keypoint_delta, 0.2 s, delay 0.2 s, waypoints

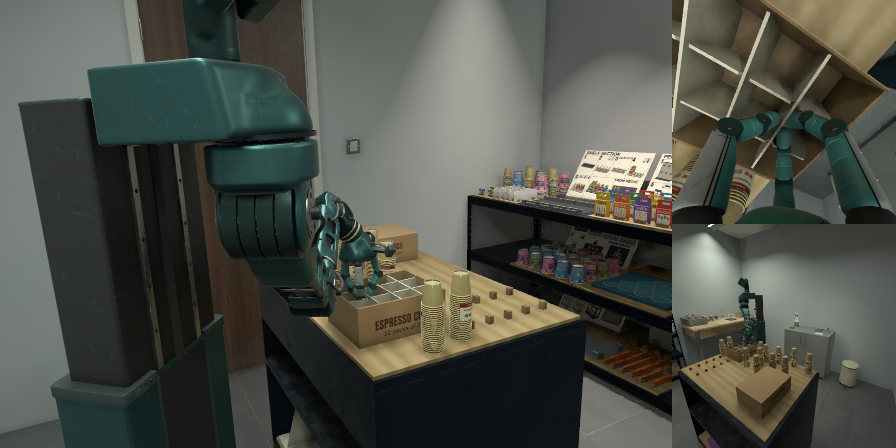R 44 429 1116, 7 100 3, -91 8 -41, 10, tips 0 -15 153, 11 6 152, -11 6 151. Base. Camera 534, -1 22 98, 100 5 0

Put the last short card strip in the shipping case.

R500492500515499507485501493t500495500i510506501m492505501 B500500500
